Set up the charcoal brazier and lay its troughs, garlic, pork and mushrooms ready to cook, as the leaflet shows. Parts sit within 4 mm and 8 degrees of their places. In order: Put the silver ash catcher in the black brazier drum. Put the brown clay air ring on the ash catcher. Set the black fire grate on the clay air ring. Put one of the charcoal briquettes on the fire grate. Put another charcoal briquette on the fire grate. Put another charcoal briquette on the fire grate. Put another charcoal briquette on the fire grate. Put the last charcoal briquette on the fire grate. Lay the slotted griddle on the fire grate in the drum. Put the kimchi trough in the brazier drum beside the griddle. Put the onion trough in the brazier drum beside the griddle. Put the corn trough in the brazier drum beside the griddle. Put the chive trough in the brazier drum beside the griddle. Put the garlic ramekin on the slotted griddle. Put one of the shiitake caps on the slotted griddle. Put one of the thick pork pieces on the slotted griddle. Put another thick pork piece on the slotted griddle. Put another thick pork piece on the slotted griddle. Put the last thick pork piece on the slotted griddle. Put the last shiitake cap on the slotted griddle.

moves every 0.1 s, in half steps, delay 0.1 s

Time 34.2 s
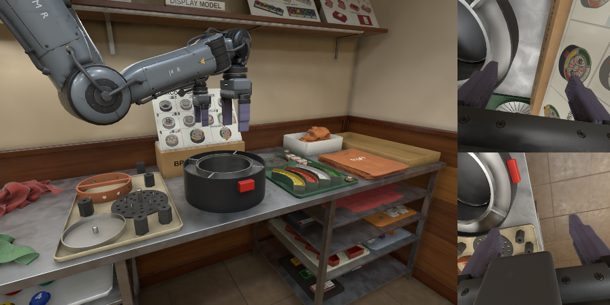C518 R505535416500600500541500409094e444507355 L469551515500600500459500591094e396507464

hold
B501498503
B504491510
B507482520
B511474530
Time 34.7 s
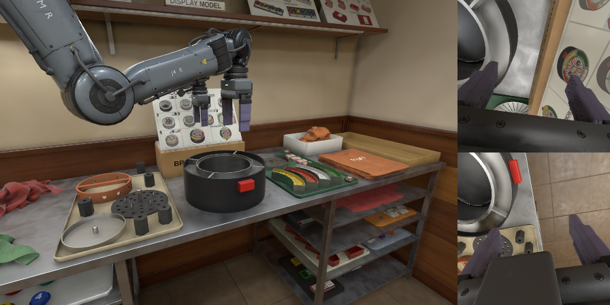C518 R507535417500600500544500410094e447507354 L468551515500600500456500590094e396507462

B515466539
B518459548
B521453555
B524448561
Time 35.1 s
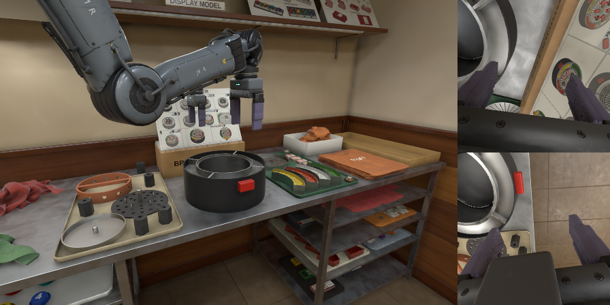C518 R516535421500600500556500417094e466507351 L463551513500600500444500583094e399507450

B527444566
B528442570
B529440572
B529439572
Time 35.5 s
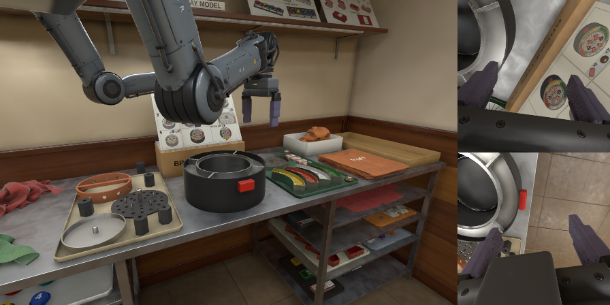C518 R526535430500600500571500429094e486507351 L457551510500600500429500571094e405507438

B529440571
B528442569
B526445566
B523449561
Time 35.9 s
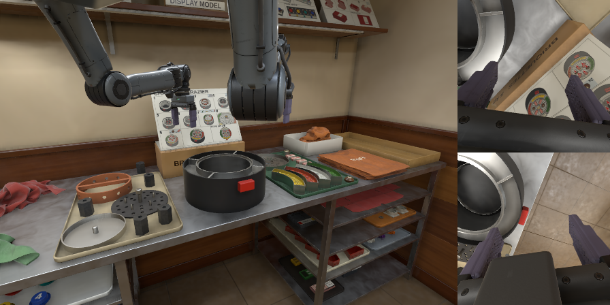C518 R537535443500600500586500448094e520507358 L450551505500600500414500552094e419507420

B521454554
B518460547
B515467539
B511475530
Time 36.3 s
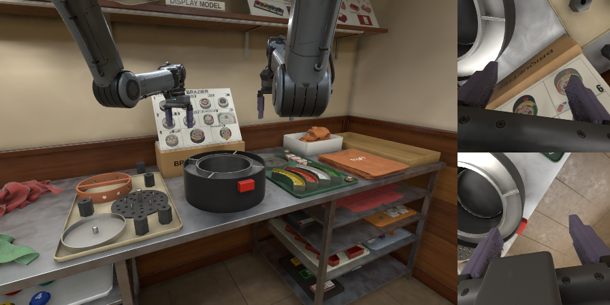C518 R542535452500600500592500462094e538507366 L447551500500600500408500538094e428507412

B507483520
B503491510
B503497505
B507496511
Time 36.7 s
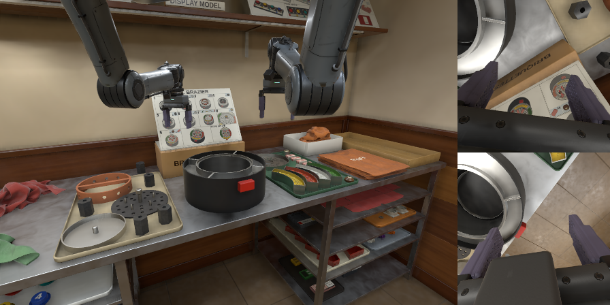C518 R542535455500600500594500466094e542507368 L446551499500600500406500534094e431507411

B514491522
B522485534
B529481544
B534477553
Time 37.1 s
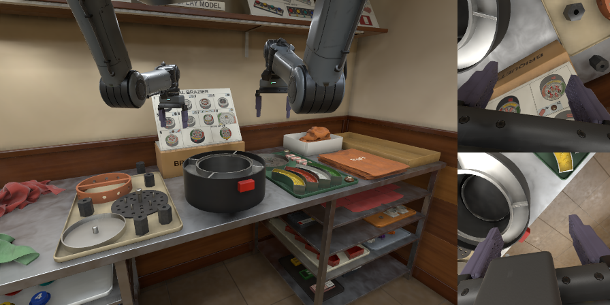C518 R540535465500600500596500473094e546507376 L441551501500600500404500527094e432507412

B539475561
B544473567
B547471572
B549470575
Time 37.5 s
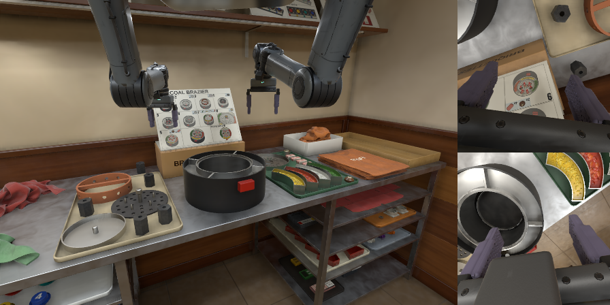C518 R531535491500600500600500495094e557507408 L426551505500600500400500505094e438507416

B550470577
B550470576
B549470574
B547472571
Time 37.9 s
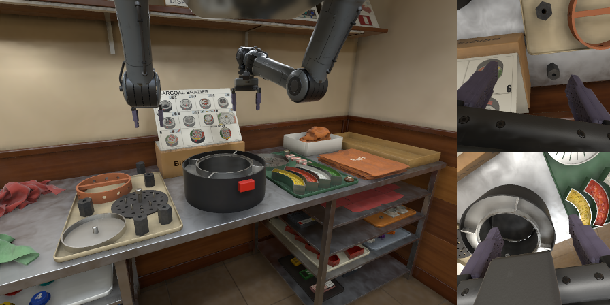C518 R517535513500600500599500516094e559507434 L411551505500600500401500484094e441507419

B543474565
B538476558
B532479551
B526483542
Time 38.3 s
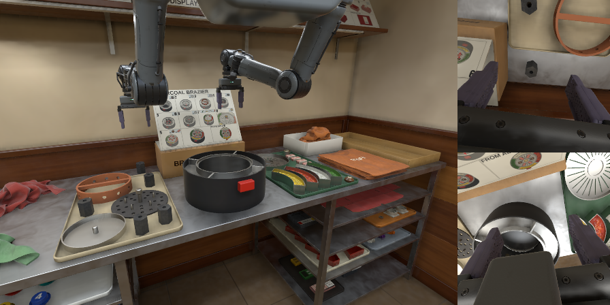C518 R501535531500600500594500535094e557507463 L398551503500600500406500465094e444507425

B520487531
B513492520
B505496509
hold
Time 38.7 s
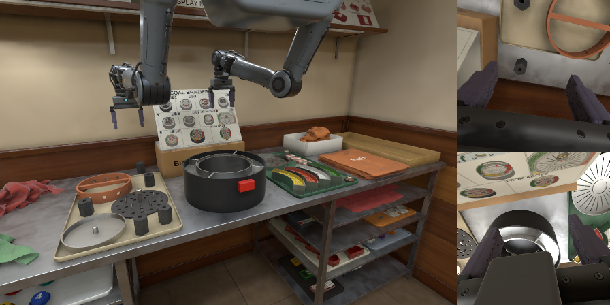C518 R492535538500600500590500543094e553507477 L392551500500600500410500457094e445507427

hold
hold
hold
hold
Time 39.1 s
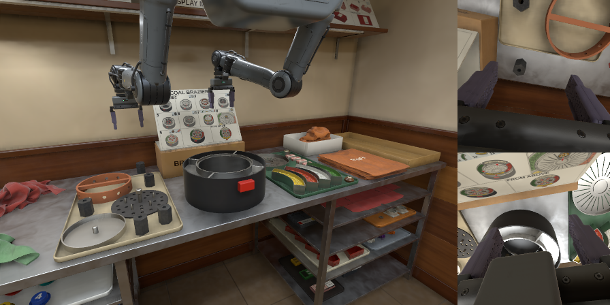C518 R492535537500600500590500543094e554507477 L393551500500600500409500457094e445507427

R500504500 L500504500
R500514500e500514500 L500514500e500514500
R500530500e500532500 L500530500e500532500
R501538499e500542500 L501538499e500542500
R500534500e499536501 L500534500e500536500
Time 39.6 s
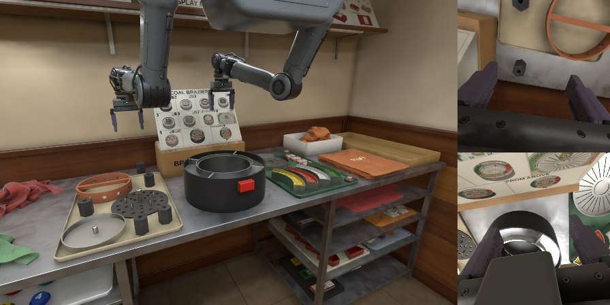C518 R492539538500600500590500543094e554511477 L393555500500600500409500457094e445511427

R499520501e499522501 L500520500e500522500
hold
R500500500
hold
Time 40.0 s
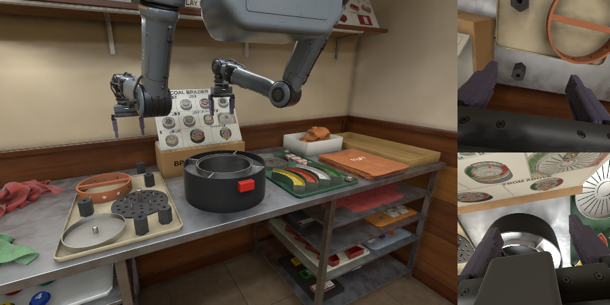C518 R492544538500600500590500543094e553516477 L393559500500600500410500457094e445516427

L500502500
hold
R514514500504500504500 L496502482500506514460
R540538500511500508500 L490502451502514538460
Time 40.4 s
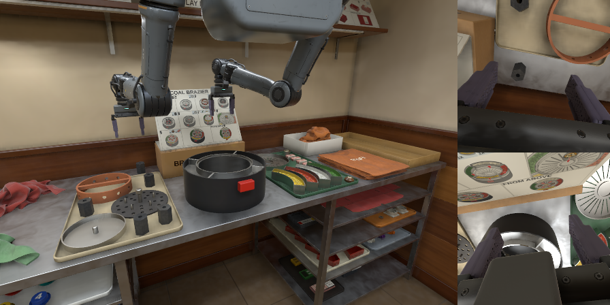C518 R492544538499600501590500543094e555517476 L393559500499600500409499458094e445517424

R574556494514500511500 L495516417500528551460
R598554492513500510500 L499530398497542548500
R609546492511500506500 L501538391493554538500
R615542492507500501500 L502542393489564528460
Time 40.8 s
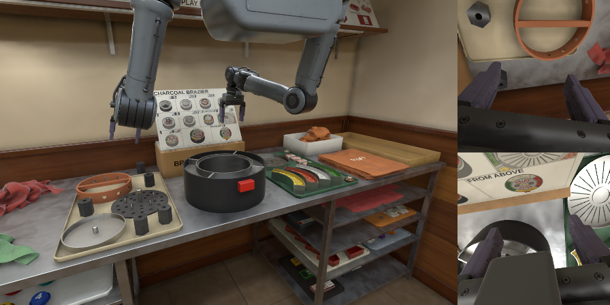C518 R510555537492599510590503543094e571522461 L391564481464593504408466482072e439518388

R619540491501500496500 L507546394486570517472
R619538491496500493500 L508548395486572509500
R620536490491500492500 L509550394487576504500
R620536487489498492500 L509550394487578501500
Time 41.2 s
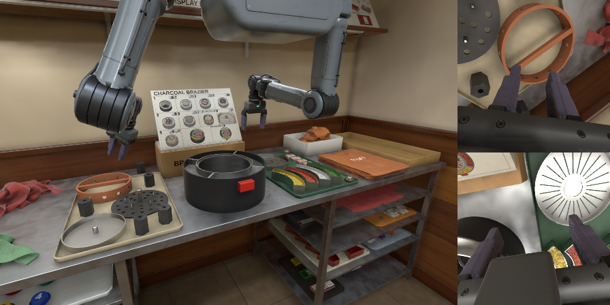C518 R533562535494599511590501543094e578523450 L393573460458590515415456528036e442512366

R620538487487498493500 L511552392487574499500
R617540487486500494500 L511552392484570499500
R614542487490500496500 L512552391480564497500
R612546490493500499500 L511550392475556492500
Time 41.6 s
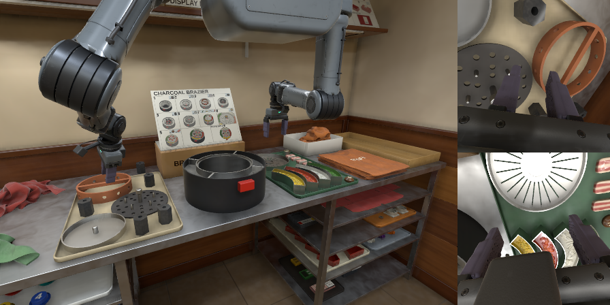C518 R563572532499600500590501544094e577522442 L396585433472592526450463578036e440495343

R600548492496500499500 L511546398469546486500
R583548495 L512542408467536479500
R565548497503498497500 L511536421467522476500
R547546498504500499500 L510526436473508479500
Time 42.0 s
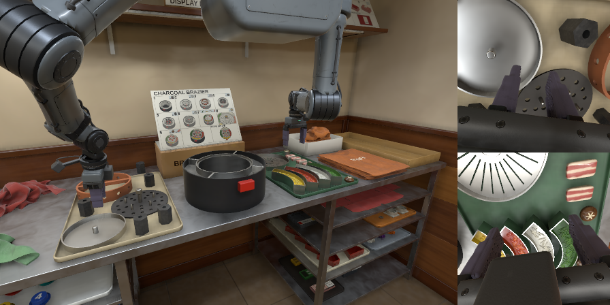C518 R582581530499600498590502544094e576522441 L398594414488598514475484595036e432489341

R530538498504500499500 L505518455483502483500
R514526500 L503514472491500492500
R506516500 L501508484
hold
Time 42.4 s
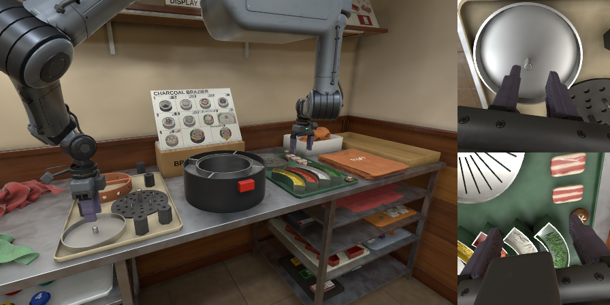C518 R590590530500600500589500545094e577522441 L399599402500600500478500598036e427489344

hold
hold
hold
L500528497
L500554494e514528517
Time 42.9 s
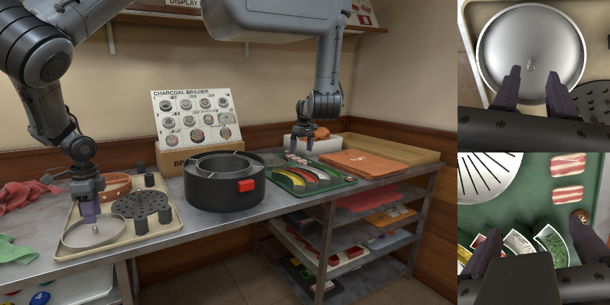C518 R590590530500600500589500545094e577522441 L399600402500600500478500598036e427490345

R500500500 L501552496
L501536499
L499518499
hold
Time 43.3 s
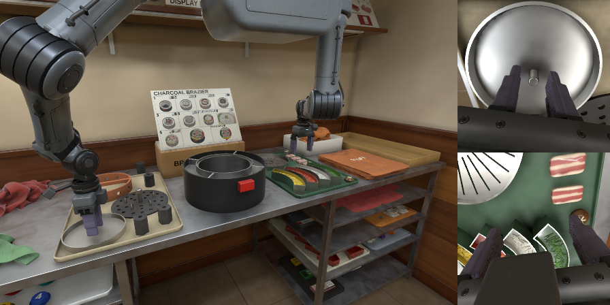C518 R590590530500600500590500545094e577522441 L400610401500600500478500597036e429494348

hold
L500500500500500500464
hold
hold
hold
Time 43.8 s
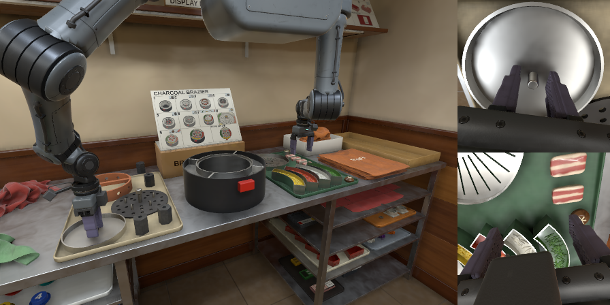C518 R590590530500600500590500545094e577522441 L399610401500600500478500598033e429494348

hold
hold
hold
hold
L501460501
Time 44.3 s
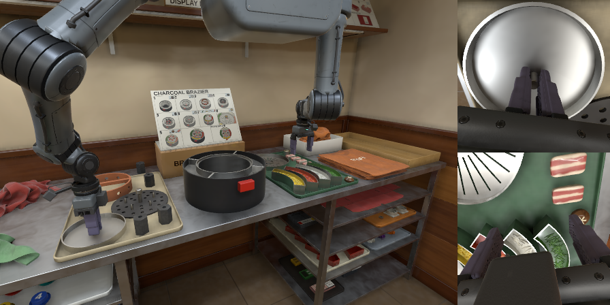C518 R590590530500600500590500545094e577522441 L399610401500600500478500598013e429494348

L506420503
L518398515
L541396532
L567410549e504492490
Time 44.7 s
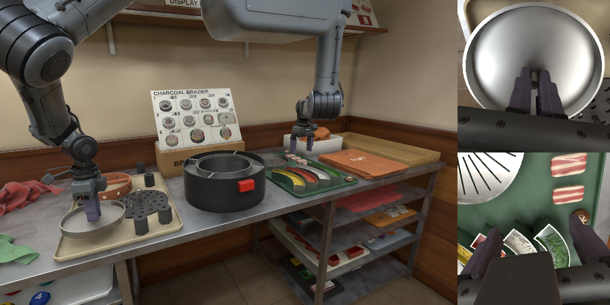C518 R589591529500600500589500545094e577522441 L402596402500600500478500597013e428488343

L582430559
L592448569e489520526
L595458574e452512548
L598468574e428510570
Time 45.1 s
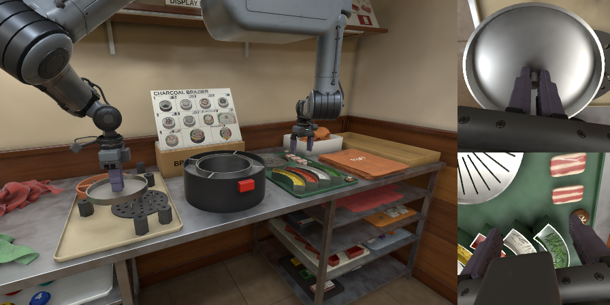C518 R590590530500600500589500545094e577522441 L422579417500600500478500597013e424489347

L597478570e435524588
L585486559e458534588
L571490551e475536582
L564492546e475530588
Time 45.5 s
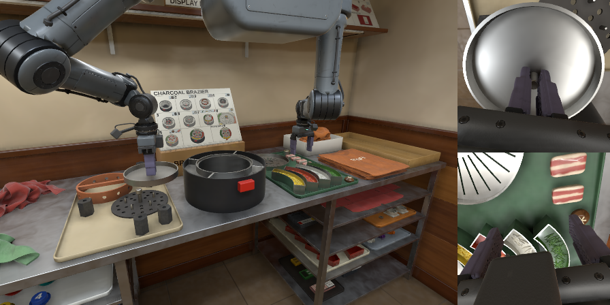C518 R590590530500600500590500545094e577522441 L439575430499600500478500597013e415493361

L561494546e459514603
L558494544e452498613
L555496541e457492620
L557496542e470490627
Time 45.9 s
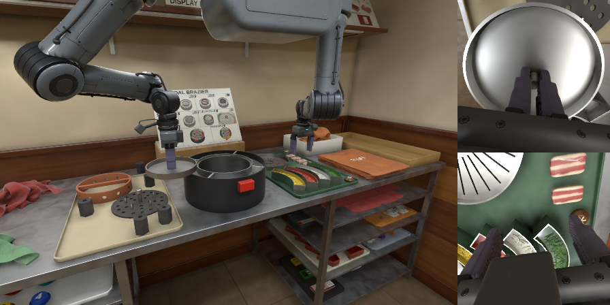C518 R590590530500600500589500545094e577522441 L453573439500600500478500598013e407497383

L564496546e485490640
L570496549e504488647
L575496555e525490648
L585496562e546490650
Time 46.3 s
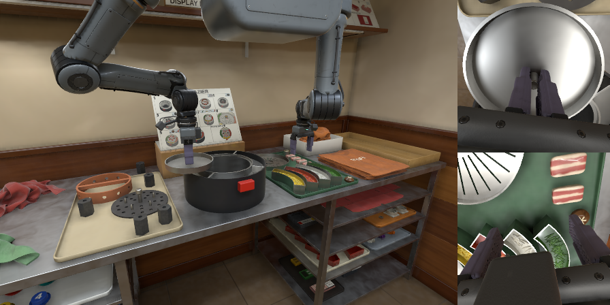C518 R590590530500600500590500545094e577522441 L469573451500600500478500597013e406494421

L592498566e562484645
L587500560e564474628
L571502551e558468603
L555506541e550474575
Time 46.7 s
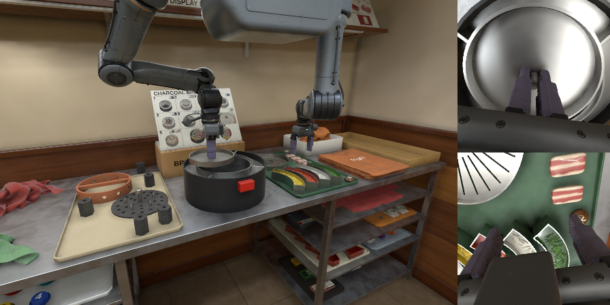C518 R590590530500600500590499545094e577522441 L486573463500600500478500597013e417491445

L541508529e540482551
L527508518e526488531
L513508510e513492515
Le504496504
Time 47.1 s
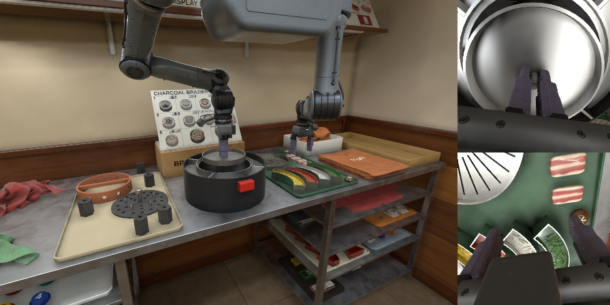C518 R590590530500600500589500545094e577522441 L496575470500600500478500597013e427486458

L501500501
hold
hold
L497504497e499496501
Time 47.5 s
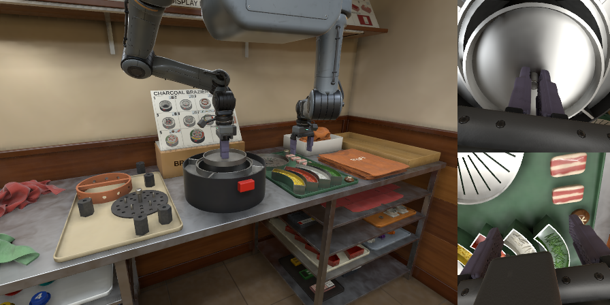C518 R590590530500600500590500545094e577522441 L496576471500600500478500598013e427486458

L494514494e497496503
L496522496e500502500
L499528499e503508494
L500550500e510520487
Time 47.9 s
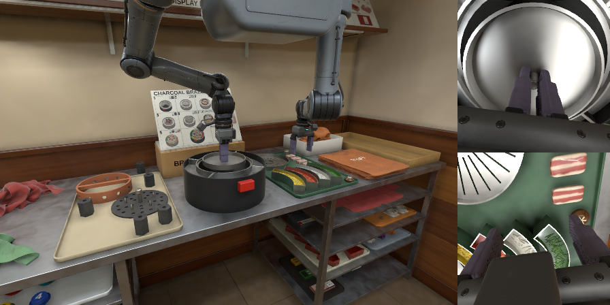C518 R590590530500600500589500545094e577523441 L495580470500600500478500598013e427486458

L500576500e515530484
L501588499e520532483
L500586500e523530483
L500578500e524528487
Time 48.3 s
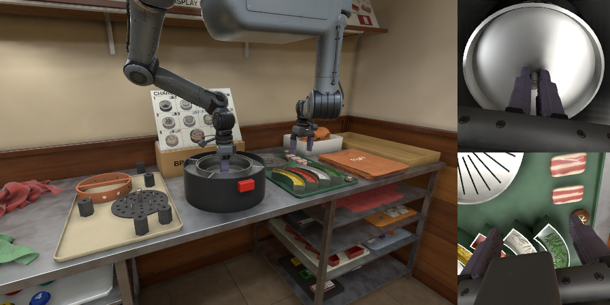C518 R590590530500600500590500545094e577522441 L495599470500600500478500598013e431493454

L500566500e521524490
L500536500
L499510499
L500500500
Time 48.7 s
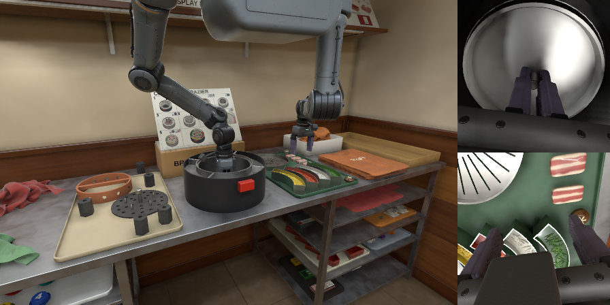C518 R590590530500600500589500545094e577522441 L495608470500600500478500598013e435497453

hold
L500502500500500500513
hold
hold
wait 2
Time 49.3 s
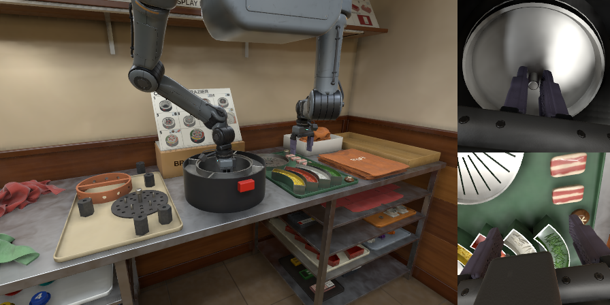C518 R590591530500600500590500545094e577522441 L495609470500600500478500598026e435497453

hold
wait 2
L500460500
L497420500
L480400503500498500500e453458510
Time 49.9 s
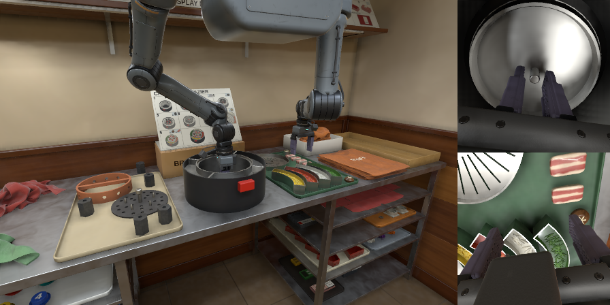C518 R590590529500600500590500545094e577522441 L496602470500600500478500598026e433496453

L463394500500496500514e443450509
L435404500500496500500e429444495
L412422500499496501500
L393444501499494501500
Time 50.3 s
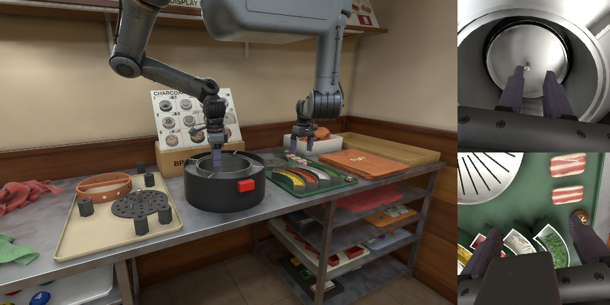C518 R590590530500600500590500545094e577522441 L485581470500600501476500597036e420485453

L384466501500494500500
L377486499500494500500
L376498501499494501500
L378506501499494501500e445460434
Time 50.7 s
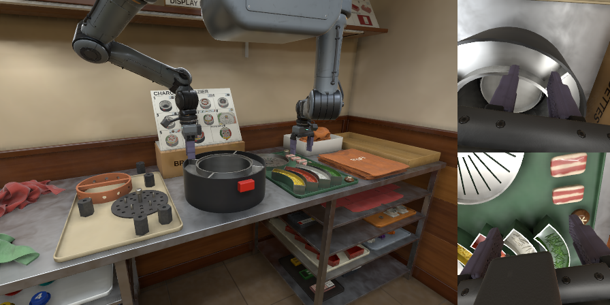C518 R589590530500600500589500545094e577522441 L459575470500600500471500596040e402474441

L380512502500494500500e454466435
L378520501500494500500e463472438
L378524501500494500500e473478448
L380524502500494500500e479482456
